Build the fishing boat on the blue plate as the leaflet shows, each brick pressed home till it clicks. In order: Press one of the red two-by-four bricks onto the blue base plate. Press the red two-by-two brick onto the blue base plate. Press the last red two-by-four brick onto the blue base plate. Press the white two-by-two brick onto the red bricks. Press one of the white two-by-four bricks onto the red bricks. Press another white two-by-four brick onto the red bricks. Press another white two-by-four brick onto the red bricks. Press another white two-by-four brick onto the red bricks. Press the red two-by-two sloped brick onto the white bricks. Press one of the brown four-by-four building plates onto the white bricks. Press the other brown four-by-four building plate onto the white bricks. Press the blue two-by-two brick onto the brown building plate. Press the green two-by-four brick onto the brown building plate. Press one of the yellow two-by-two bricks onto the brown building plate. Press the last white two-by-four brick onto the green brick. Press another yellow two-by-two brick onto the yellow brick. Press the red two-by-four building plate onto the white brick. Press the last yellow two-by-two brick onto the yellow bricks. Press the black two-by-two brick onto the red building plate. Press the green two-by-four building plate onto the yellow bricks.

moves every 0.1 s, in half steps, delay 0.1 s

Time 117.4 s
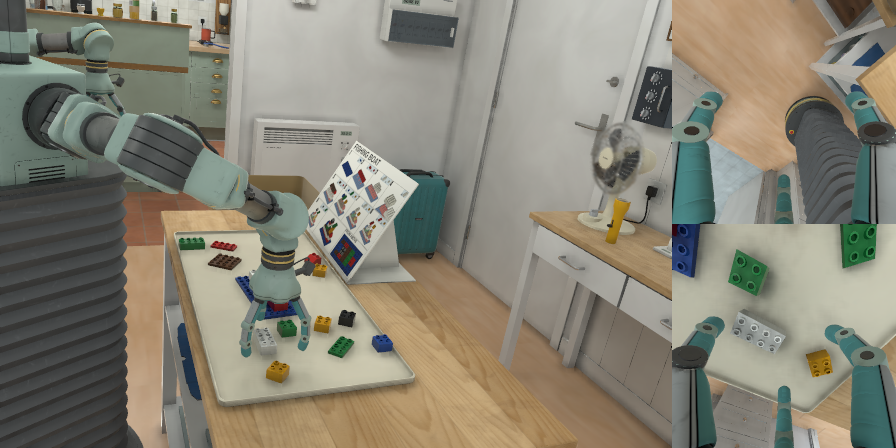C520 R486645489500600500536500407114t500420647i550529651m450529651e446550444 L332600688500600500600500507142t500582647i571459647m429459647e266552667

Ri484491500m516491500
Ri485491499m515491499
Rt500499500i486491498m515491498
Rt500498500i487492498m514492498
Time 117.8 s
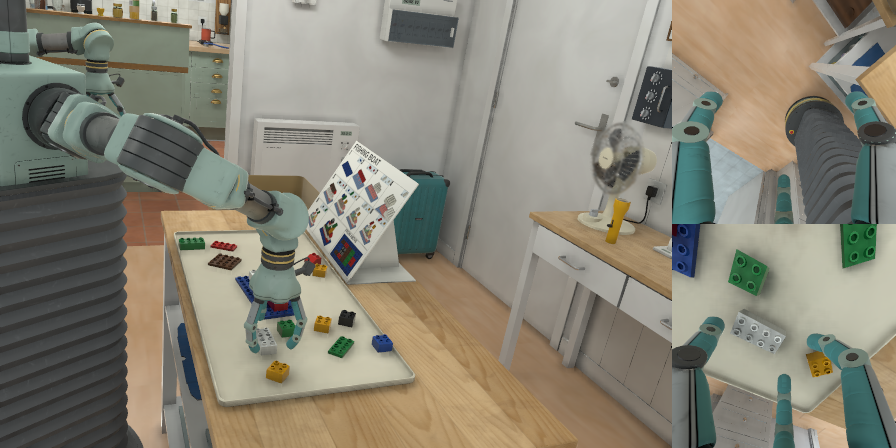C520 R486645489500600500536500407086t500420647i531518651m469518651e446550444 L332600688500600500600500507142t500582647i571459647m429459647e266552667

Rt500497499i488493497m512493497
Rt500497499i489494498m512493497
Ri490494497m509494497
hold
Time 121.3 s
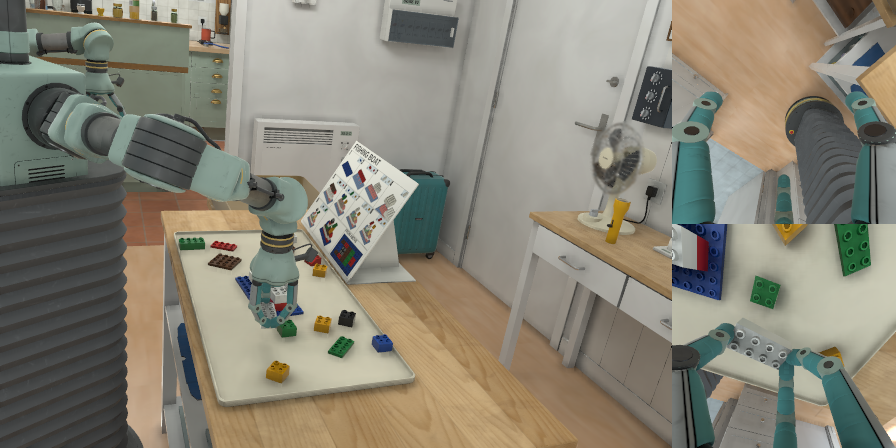C520 R484638499500600500518500402040t500433646i505507646m495507646e448551446 L332600688500600500600500507142t500582647i571459647m429459647e266552667

R474482576500546500500
R474486576500546500500
R474488576500546500500
R474490576500546500500
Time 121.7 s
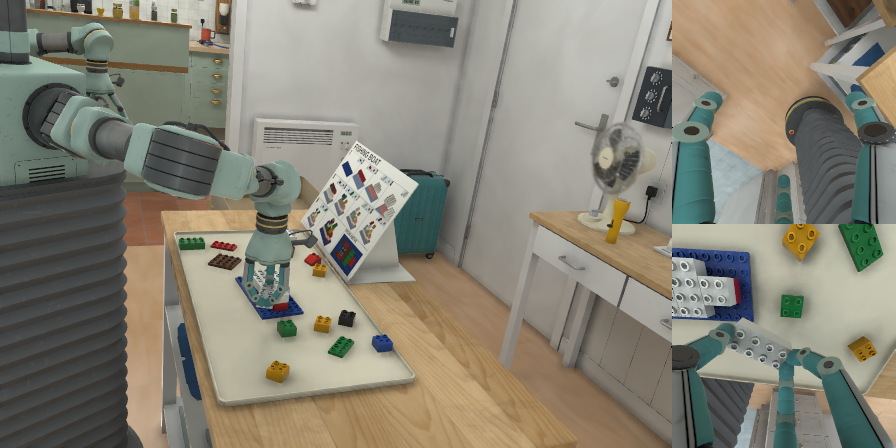C520 R480636510500600500495500400040t500433646i505507646m495507646e453554449 L332600688500600500600500507142t500582647i571459647m429459647e266552667

R474490576500546500500
R474492576500546500500
R474492576500546500500
R474494576500546500500
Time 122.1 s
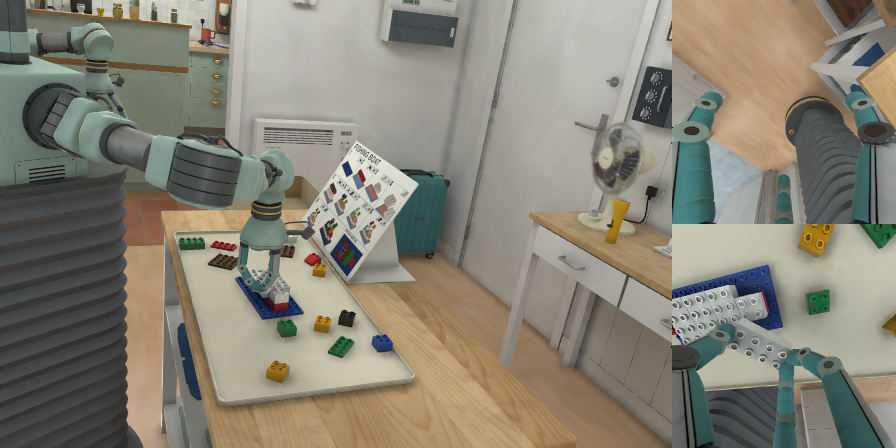C520 R476634523500600500469500405040t500433646i505507646m495507646e460560456 L332600688500600500600500507142t500582647i571459647m429459647e266552667

R474494576500546500500e546532566
R475496574498546501500
R475496574498546501500
R475498574500546500500
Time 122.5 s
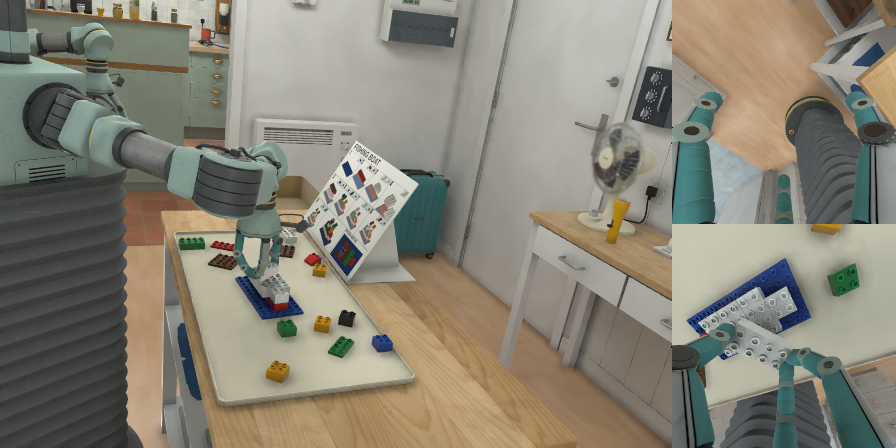C520 R472634536500600500445500416040t500433646i505507646m495507646e467566466 L332600688500600500600500507142t500582647i571459647m429459647e266552667

R474498576500546500500
R475498574500544500500
R476500569500542500500
R478502562500538500500
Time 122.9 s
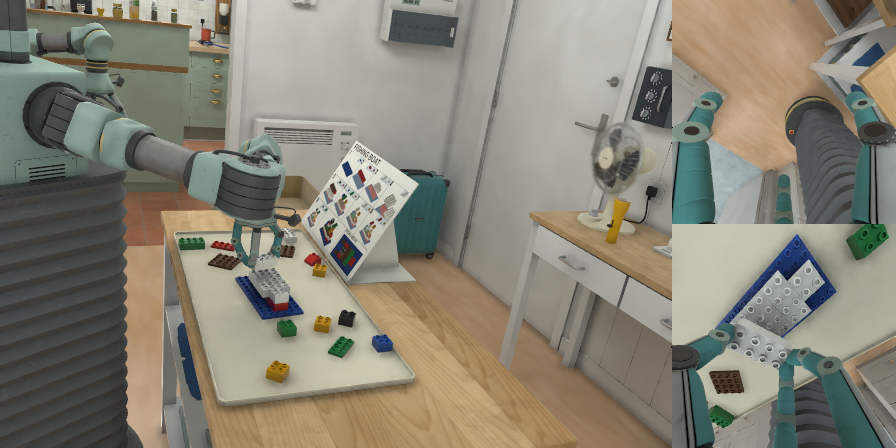C520 R468634549499600499425499434040t500433646i505507646m495507646e473571479 L332600688500600500600500507142t500582647i571459647m429459647e266552667

R482504551500532500500
R484506541500524500500
R490508526500518500500
R493512516
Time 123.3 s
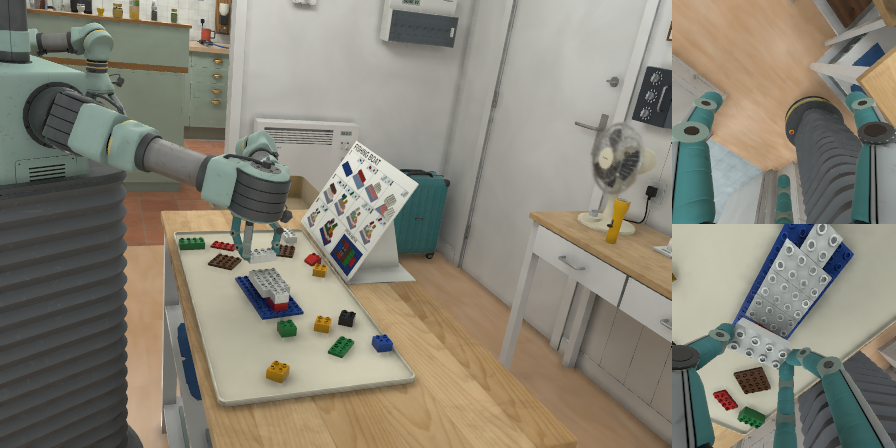C520 R465635559499600499413499451040t500433646i505507646m495507646e476576490 L332600688500600500600500507142t500582647i571459647m429459647e266552667

R497512505500506500500
R498512501
hold
hold
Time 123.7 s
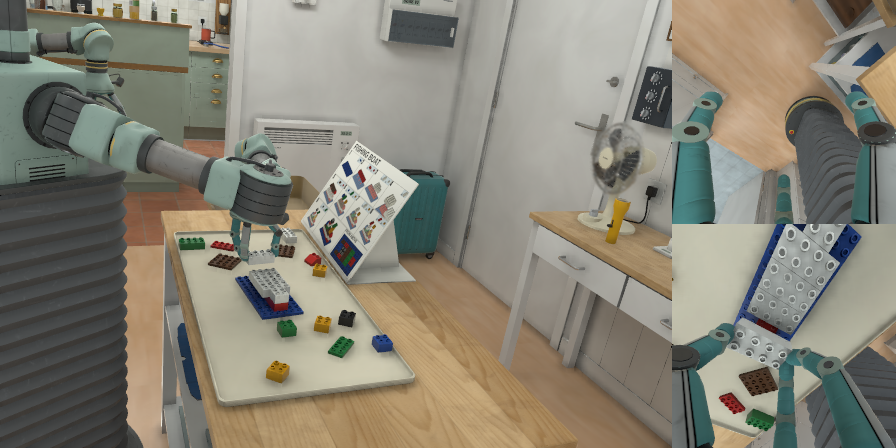C520 R465637561499600499411499454040t500433646i505507646m495507646e476577492 L332600688500600500600500507142t500582647i571459647m429459647e266552667

hold
hold
R500506500
R502514499
R502522499
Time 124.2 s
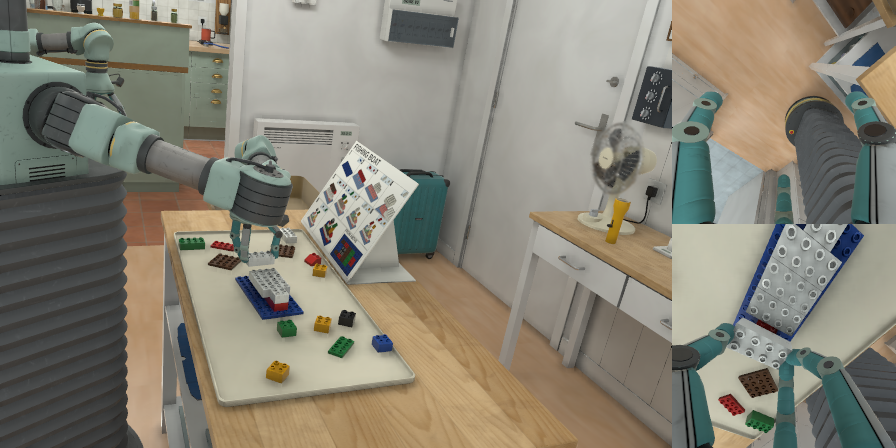C520 R465639561499600499411499454040t500433646i505507646m495507646e476578492 L332600688500600500600500507142t500582647i571459647m429459647e266552667

R500522497
R502518496
R502516493
R502512496
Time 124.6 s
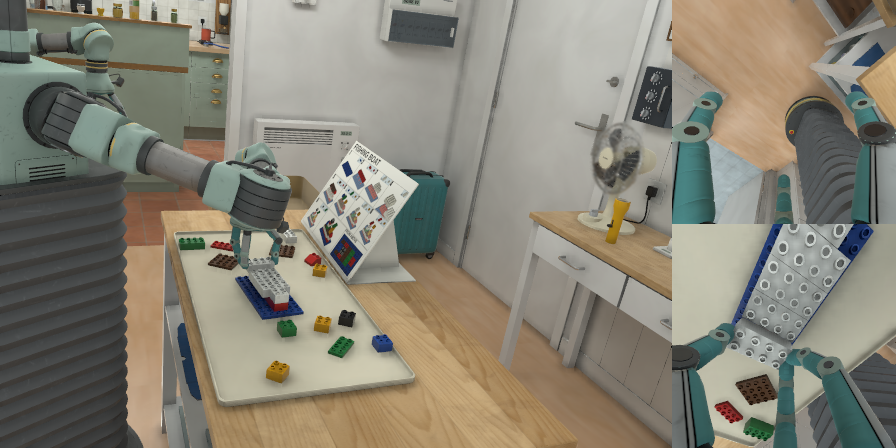C520 R465642560499600499411498454040t500433646i505507646m495507646e476579491 L332600688500600500600500507142t500582647i571459647m429459647e266552667

R500510497
R499508498
R499508498
Ri475479476m525480477
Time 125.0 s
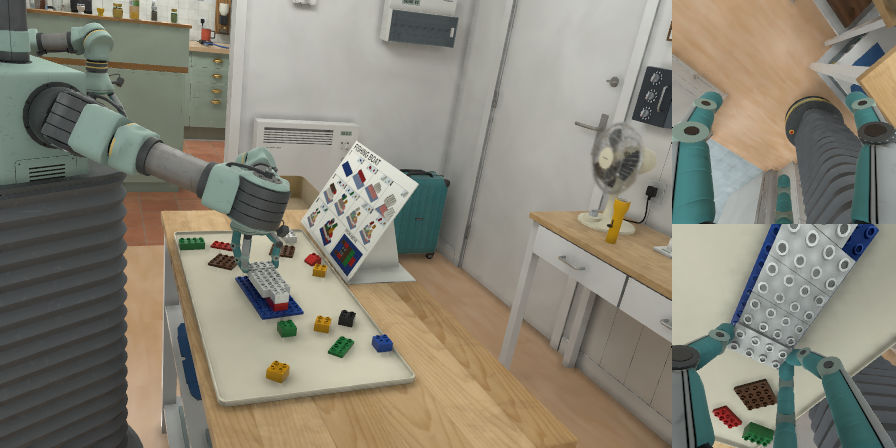C520 R465644560499600499411499454040t500433646i505507646m495507646e475580491 L332600688500600500600500507142t500582647i571459647m429459647e266552667

hold
hold
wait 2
R497508497498500501500
R497514497498500504500
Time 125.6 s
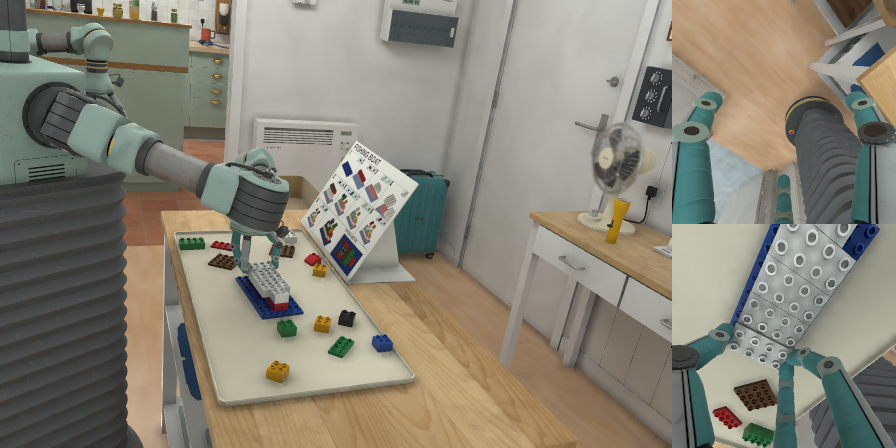C520 R465644560499600499411499455040t500433646i505507646m495506646e475580491 L332600688500600500600500507142t500582647i571459647m429459647e266552667

R496522495497500505500
R497524493496500508500
R497522493
Ri474482477m526483478
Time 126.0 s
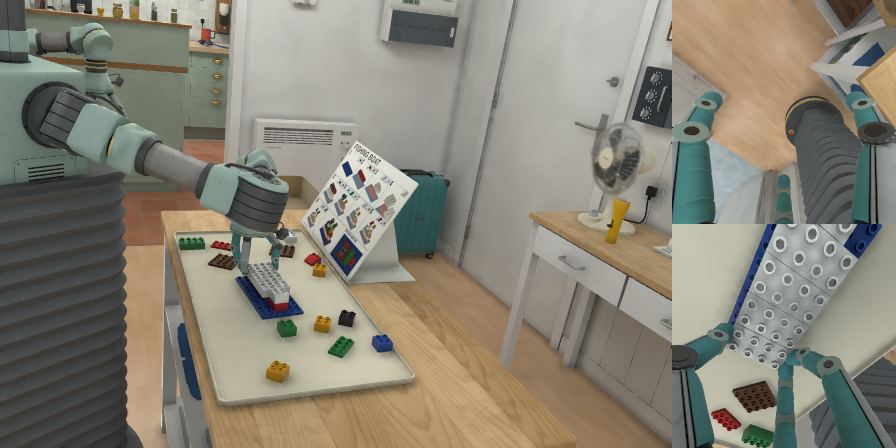C520 R465645560498600499411498455039t500432645i505505645m495505645e475580491 L332600688500600500600500507142t500582647i571459647m429459647e266552667

hold
hold
hold
hold
R499510496498500501500t500526501i479486484m520486484
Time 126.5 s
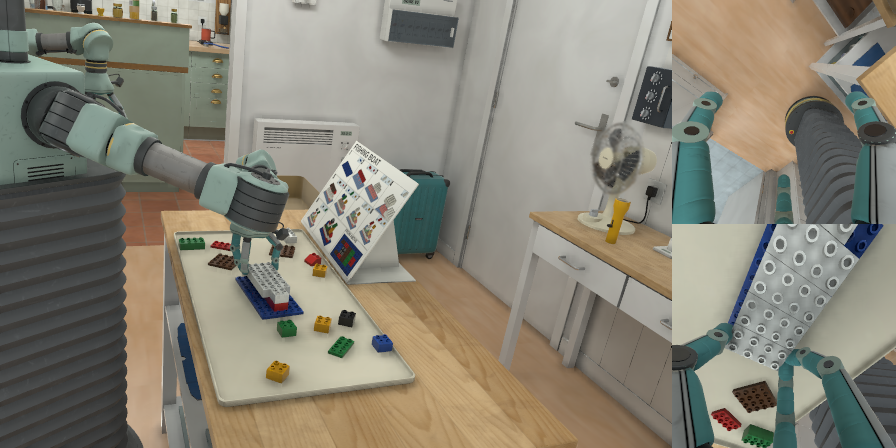C520 R465645560498600499411498455039t500432645i505506645m495506645e475581491 L332600688500600500600500507142t500582647i571459647m429459647e266552667

R499500498499500498500t500509501i492495496m507495496
R500498500t500499500i501500500m499500500
R500498500t500498500i502501500m499501500
R502496499t500497500i502501500m498501500
